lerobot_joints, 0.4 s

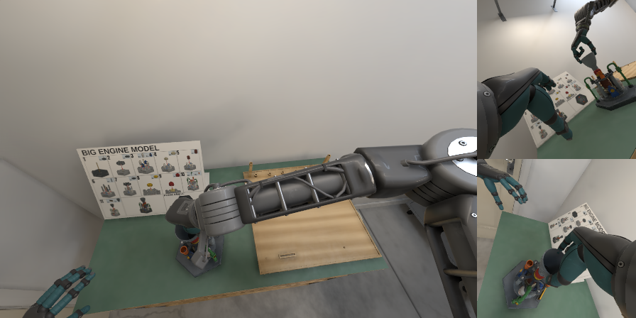R joints 104 21 -105 116 70 -45 48, 405 107 230, 0 3 -100, 51 86 3, 38, tips 14 11 125, 15 84 126, 6 45 63, -10 43 56. L joints 93 131 -137 126 12 40 38, 299 376 149, 64 -42 -64, -55 34 -76, 96, tips 15 12 123, 21 -106 124, 4 -106 125, -13 -107 122. Torso joints 504. Base. Camera 235 -9 722, 62 -8 -78, -12 -99 0
{"right_j1.pos": 103.7, "right_j2.pos": 21.5, "right_j3.pos": -104.8, "right_j4.pos": 116.2, "right_j5.pos": 69.8, "right_j6.pos": -45.1, "right_j7.pos": 47.6, "right_grip.pos": 40, "right_thumb_x.pos": 14.3, "right_thumb_y.pos": 10.9, "right_thumb_z.pos": 124.7, "right_index_x.pos": 14.6, "right_index_y.pos": 83.9, "right_index_z.pos": 125.6, "right_middle_x.pos": 6.2, "right_middle_y.pos": 44.9, "right_middle_z.pos": 62.9, "right_ring_x.pos": -10.0, "right_ring_y.pos": 42.6, "right_ring_z.pos": 55.9, "left_j1.pos": 92.6, "left_j2.pos": 131.4, "left_j3.pos": -137.3, "left_j4.pos": 125.7, "left_j5.pos": 11.8, "left_j6.pos": 40.4, "left_j7.pos": 37.6, "left_grip.pos": 100, "left_thumb_x.pos": 15.1, "left_thumb_y.pos": 12.0, "left_thumb_z.pos": 123.1, "left_index_x.pos": 21.1, "left_index_y.pos": -105.7, "left_index_z.pos": 124.2, "left_middle_x.pos": 4.0, "left_middle_y.pos": -106.2, "left_middle_z.pos": 125.3, "left_ring_x.pos": -12.5, "left_ring_y.pos": -106.9, "left_ring_z.pos": 121.5, "t1.pos": 503.6, "forward.pos": 0.0, "left.pos": 0.0, "turn_left.pos": 0.0}

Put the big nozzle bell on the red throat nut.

{"right_j1.pos": 103.8, "right_j2.pos": 21.5, "right_j3.pos": -104.6, "right_j4.pos": 116.2, "right_j5.pos": 70.0, "right_j6.pos": -45.2, "right_j7.pos": 47.5, "right_grip.pos": 57, "right_thumb_x.pos": 14.3, "right_thumb_y.pos": -1.4, "right_thumb_z.pos": 124.6, "right_index_x.pos": 14.4, "right_index_y.pos": 95.0, "right_index_z.pos": 125.8, "right_middle_x.pos": 6.2, "right_middle_y.pos": 43.9, "right_middle_z.pos": 67.9, "right_ring_x.pos": -10.0, "right_ring_y.pos": 41.6, "right_ring_z.pos": 59.4, "left_j1.pos": 92.6, "left_j2.pos": 131.4, "left_j3.pos": -137.3, "left_j4.pos": 125.7, "left_j5.pos": 11.8, "left_j6.pos": 40.4, "left_j7.pos": 37.6, "left_grip.pos": 100, "left_thumb_x.pos": 15.1, "left_thumb_y.pos": 12.0, "left_thumb_z.pos": 123.1, "left_index_x.pos": 21.1, "left_index_y.pos": -105.6, "left_index_z.pos": 124.2, "left_middle_x.pos": 4.0, "left_middle_y.pos": -106.2, "left_middle_z.pos": 125.3, "left_ring_x.pos": -12.5, "left_ring_y.pos": -106.9, "left_ring_z.pos": 121.5, "t1.pos": 503.6, "forward.pos": -0.2, "left.pos": 0.0, "turn_left.pos": 0.0}
